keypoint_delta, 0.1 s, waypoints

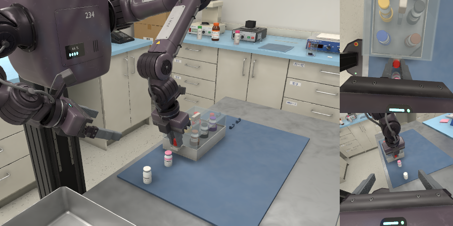R -163 348 670, 63 51 58, 62 11 -78, 110. L 22 502 847, 19 95 25, 81 -1 -58, 17. Base. Camera 1420, 0 43 90, 100 0 0

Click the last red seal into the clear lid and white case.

R500500500 L502500500505502493489502505 B499500500
